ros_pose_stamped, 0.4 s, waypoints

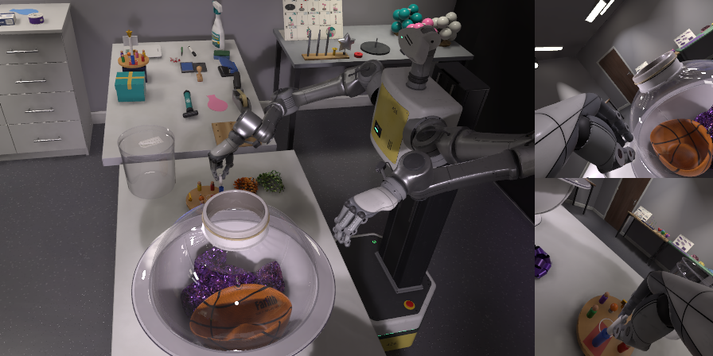R 709 -93 103, 6 6 -100, 97 24 7, 0, tips 17 40 134, 17 63 135, 7 49 67, -11 47 60. L 505 552 397, 40 15 -91, -85 -31 -42, 8, tips 17 -38 134, 25 -62 136, 7 -63 135, -12 -64 131. Base. Camera 908 1290 1204, -21 -76 -62, -97 23 5
right_pose: {position: {x: 0.7090, y: -0.0934, z: 0.1028}, orientation: {x: 0.613, y: 0.789, z: 0.041, w: 0.006}}
right_gripper: {position: 0.0002}
right_thumb: {thumb_x: 0.0168, thumb_y: 0.0397, thumb_z: 0.1340}
right_index: {index_x: 0.0170, index_y: 0.0630, index_z: 0.1355}
right_middle: {middle_x: 0.0073, middle_y: 0.0492, middle_z: 0.0670}
right_ring: {ring_x: -0.0107, ring_y: 0.0469, ring_z: 0.0601}
left_pose: {position: {x: 0.5047, y: 0.5516, z: 0.3969}, orientation: {x: -0.799, y: 0.561, z: -0.123, w: 0.177}}
left_gripper: {position: 0.0079}
left_thumb: {thumb_x: 0.0165, thumb_y: -0.0385, thumb_z: 0.1343}
left_index: {index_x: 0.0246, index_y: -0.0622, index_z: 0.1356}
left_middle: {middle_x: 0.0066, middle_y: -0.0629, middle_z: 0.1355}
left_ring: {ring_x: -0.0116, ring_y: -0.0637, ring_z: 0.1311}
base: {forward: 0.0000, left: 0.0000, turn_left: 0.000}

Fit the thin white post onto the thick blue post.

right_pose: {position: {x: 0.7089, y: -0.0926, z: 0.0955}, orientation: {x: 0.613, y: 0.789, z: 0.042, w: 0.005}}
right_gripper: {position: 0.0003}
right_thumb: {thumb_x: 0.0218, thumb_y: 0.0498, thumb_z: 0.1309}
right_index: {index_x: 0.0189, index_y: 0.0524, index_z: 0.1318}
right_middle: {middle_x: 0.0072, middle_y: 0.0488, middle_z: 0.0675}
right_ring: {ring_x: -0.0107, ring_y: 0.0463, ring_z: 0.0602}
left_pose: {position: {x: 0.5048, y: 0.5521, z: 0.3966}, orientation: {x: -0.799, y: 0.561, z: -0.122, w: 0.178}}
left_gripper: {position: 0.0082}
left_thumb: {thumb_x: 0.0165, thumb_y: -0.0384, thumb_z: 0.1343}
left_index: {index_x: 0.0250, index_y: -0.0630, index_z: 0.1356}
left_middle: {middle_x: 0.0066, middle_y: -0.0628, middle_z: 0.1352}
left_ring: {ring_x: -0.0116, ring_y: -0.0635, ring_z: 0.1311}
